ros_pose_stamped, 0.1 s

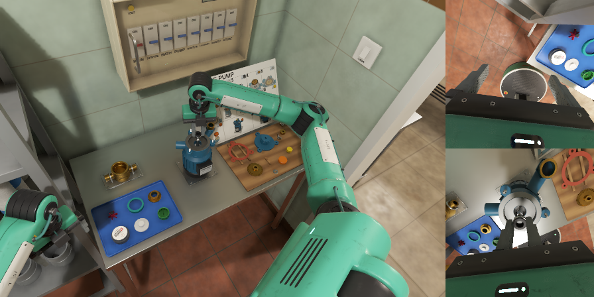R 609 -378 227, 1 0 -100, -64 -77 0, 22. L 608 156 205, 0 0 -100, 0 -100 0, 110. Base. Camera 155 158 996, 34 -54 -77, -78 -62 9
right_pose: {position: {x: 0.6086, y: -0.3777, z: 0.2266}, orientation: {x: -0.940, y: 0.341, z: -0.004, w: 0.001}}
right_gripper: {position: 0.0224}
left_pose: {position: {x: 0.6080, y: 0.1555, z: 0.2053}, orientation: {x: -1.000, y: 0.000, z: 0.001, w: 0.001}}
left_gripper: {position: 0.1100}
base: {forward: 0.0000, left: 0.0000, turn_left: 0.000}

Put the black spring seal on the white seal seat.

right_pose: {position: {x: 0.6093, y: -0.3775, z: 0.2244}, orientation: {x: -0.940, y: 0.341, z: -0.003, w: 0.001}}
right_gripper: {position: 0.0000}
left_pose: {position: {x: 0.6083, y: 0.1557, z: 0.2051}, orientation: {x: -1.000, y: 0.000, z: 0.001, w: 0.001}}
base: {forward: 0.0000, left: 0.0001, turn_left: 0.000}
